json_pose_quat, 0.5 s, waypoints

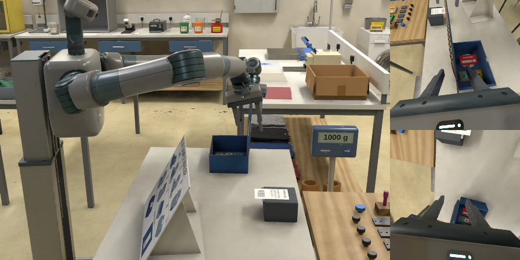R 701 -108 1026, 22 14 -96, -97 14 -20, 68. L 751 179 977, -17 -62 -76, -98 16 8, 68. Base. Camera 379 -1802 1617, 6 94 -33, 100 -7 -2
{"right": {"position": [0.701, -0.108, 1.026], "rotation": [0.132, -0.657, 0.742, -0.021], "gripper": 0.068}, "left": {"position": [0.751, 0.179, 0.977], "rotation": [0.285, 0.618, -0.707, 0.192], "gripper": 0.068}, "base": [0.000, 0.000, 0.000]}

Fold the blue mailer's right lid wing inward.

{"right": {"position": [0.704, -0.108, 1.027], "rotation": [0.135, -0.649, 0.749, -0.022]}, "left": {"position": [0.749, 0.177, 0.975], "rotation": [0.285, 0.619, -0.707, 0.192]}}
